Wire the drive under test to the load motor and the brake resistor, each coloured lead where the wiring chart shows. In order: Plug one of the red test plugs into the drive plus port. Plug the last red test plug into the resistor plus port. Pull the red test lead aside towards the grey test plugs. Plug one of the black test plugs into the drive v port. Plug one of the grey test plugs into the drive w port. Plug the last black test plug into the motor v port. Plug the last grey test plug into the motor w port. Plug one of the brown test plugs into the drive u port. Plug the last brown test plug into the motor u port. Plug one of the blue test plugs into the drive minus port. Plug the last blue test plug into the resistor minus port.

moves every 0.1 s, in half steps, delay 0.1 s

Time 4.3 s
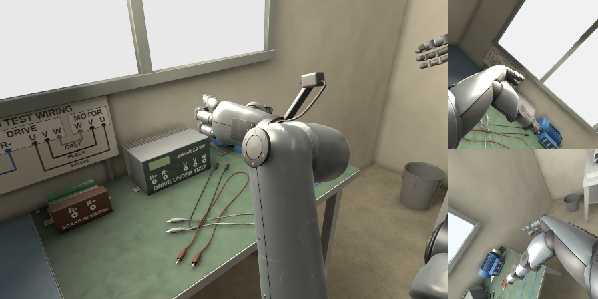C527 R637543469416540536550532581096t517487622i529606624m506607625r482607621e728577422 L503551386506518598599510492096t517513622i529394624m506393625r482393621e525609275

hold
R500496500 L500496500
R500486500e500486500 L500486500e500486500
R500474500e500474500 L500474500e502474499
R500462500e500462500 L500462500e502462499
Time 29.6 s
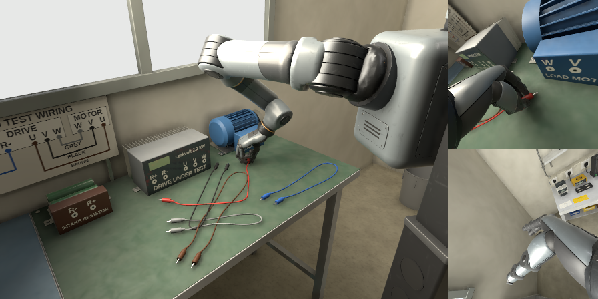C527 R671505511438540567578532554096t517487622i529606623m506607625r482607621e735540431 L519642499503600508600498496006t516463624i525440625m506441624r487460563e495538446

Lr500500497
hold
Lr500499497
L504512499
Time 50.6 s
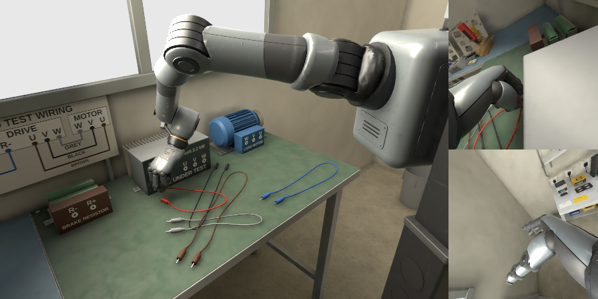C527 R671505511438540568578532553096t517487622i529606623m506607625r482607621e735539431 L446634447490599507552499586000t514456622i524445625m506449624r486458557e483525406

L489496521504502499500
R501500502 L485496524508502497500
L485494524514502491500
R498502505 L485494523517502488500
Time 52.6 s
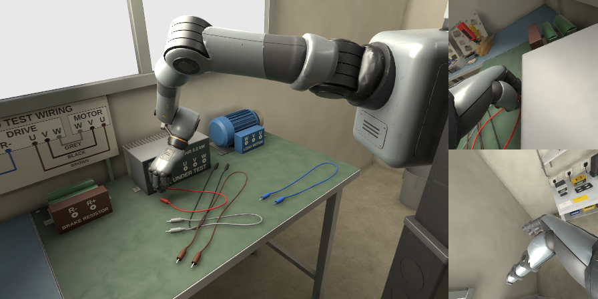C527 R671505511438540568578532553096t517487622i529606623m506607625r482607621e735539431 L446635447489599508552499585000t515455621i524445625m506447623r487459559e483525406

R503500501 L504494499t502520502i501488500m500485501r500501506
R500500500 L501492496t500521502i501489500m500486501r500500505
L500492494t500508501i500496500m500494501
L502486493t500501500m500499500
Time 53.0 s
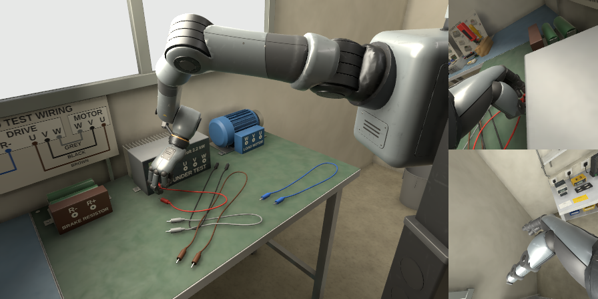C527 R671505511438540568578532553096t517487622i529606623m506607625r482607621e735539431 L447634447489599508552499585027t517475624i525432625m506431624r487460566e483524405

L507478489t499500500i500499500m500500501
L513470484499500498500i500499500m500501500
L518468481499502498500t500501500m500499500
R504500499 L524476472499504496500m500500499
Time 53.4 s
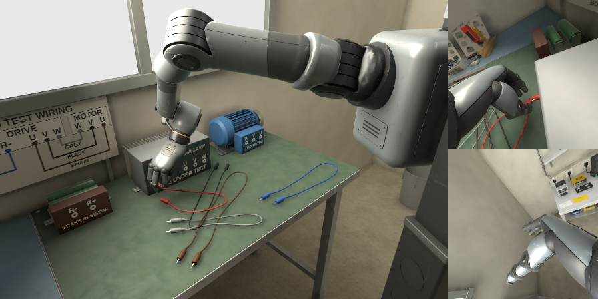C527 R671505511438540567578532553096t517487622i529606623m506607625r482607621e735539431 L449628443490599508553498585027t517475624i525431625m506432625r487460567e484521398

L526490467498506494500
L521510471497506492500
L513524478500504494500
L507526489501502496500
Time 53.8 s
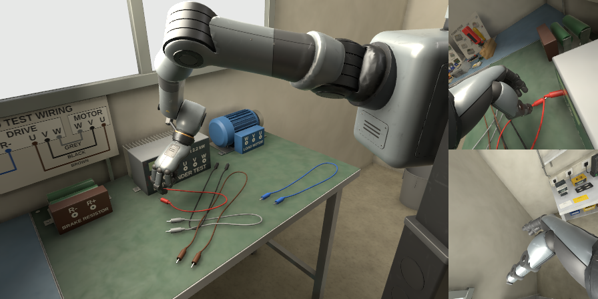C527 R671505511438540567578532554096t517487622i529606623m506607625r482607621e735540431 L454629437494600508556497583027t517475624i525431625m506431624r487460567e485519394

L502520495499502496500
L499512498
L500504500
hold
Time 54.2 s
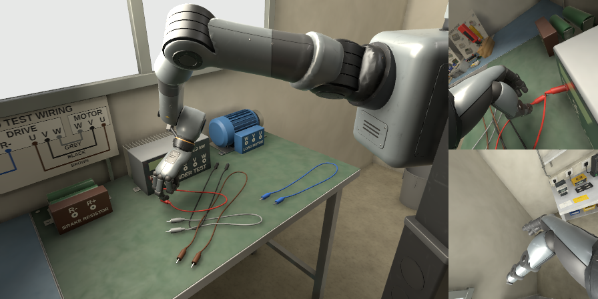C527 R671505511438540567578532554096t517487622i529606623m506607625r482607621e735540431 L454632437496600507557497582027t517475624i525431625m506431624r487460567e484520395

hold
L497504503t500499500i500501500
L491510505500502500500t500494499i500503500m500502500r500500499
L486518507t500498500i500502500m500501501r500501500
L483524511500504500500t500497499i500502499m500501500r500501500
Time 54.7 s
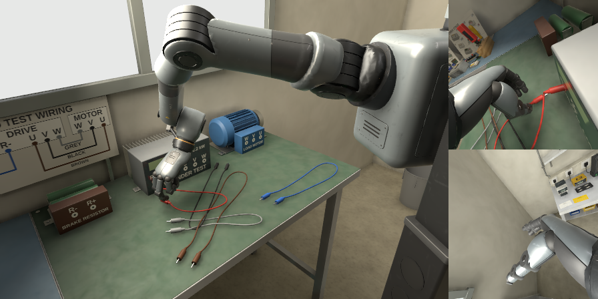C527 R671505511438540567578532554096t517487622i529606623m506607625r482607621e735540431 L453633438496600507557497582023t517472623i525433625m506432624r487460566e484521397

L486528509t500501500i500500499m500501500
L491530505t500499500i500502500m500503500
L495530504i500500501m500501500r500499500e497510527
L498526501t500494499i500503500m500503499r500499498e498508524
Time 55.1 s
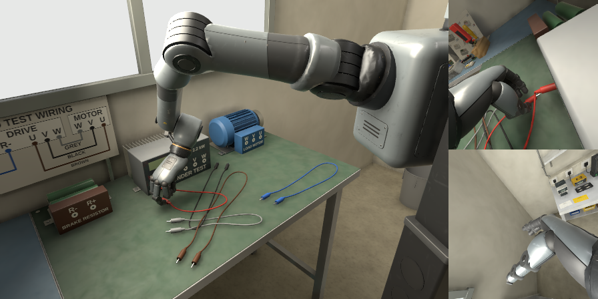C527 R671505511438540567578532554096t517487622i529606623m506607625r482607621e735539431 L450640439496600507558497581021t517472623i525435624m506434625r487460567e483524403

L501518502t500501500i500499500m500501500r500499500
L502512499t500496499i500502499m500503500r500500499
L502512499t501494499i500504499m500503500r500500497
Lt501489497i500506499m500505499r500500497
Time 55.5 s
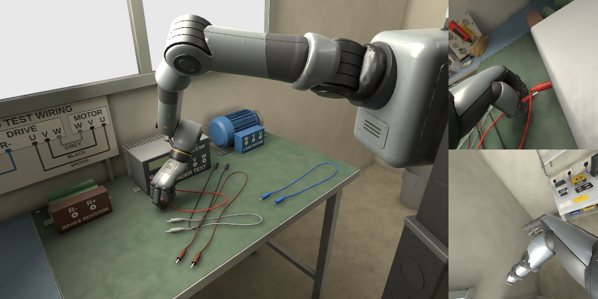C527 R672505511438540567578532554096t517487622i529606623m506607625r482607621e735540431 L450642439495600507558497581015t517469623i525436624m506437623r487459566e483525404

Lt501490497i500506499m500504499r500500497
Lt500492497m500504499r500500497
Li500505499
Lm500504499r500500497
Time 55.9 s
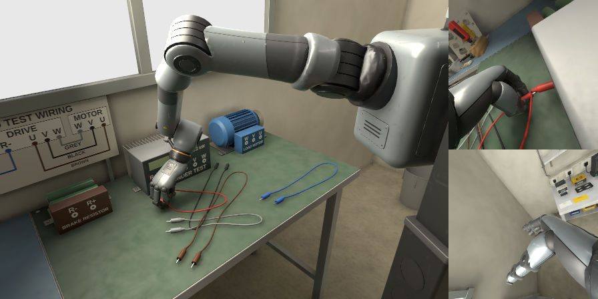C527 R671505511438540567578532554096t517487622i529606623m506607625r482607621e735540431 L450642439495600507558497581007t518463621i525438624m506440622r487459561e483525404

Lt501493498
Li500506499r500499497
Lm500504499
Lm500505499
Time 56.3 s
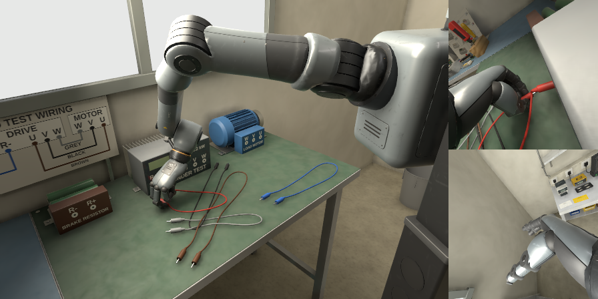C527 R672505511438540567578532554096t517487622i529606623m506607625r482607621e735540431 L450642439495600507558498581007t518463621i525439624m506440623r487459558e483525404

L504508505t501492498r500499499
L504502505i499506498
L503494503502502499500i499507498r500499499
L499482498503502501500t501491497m500505498
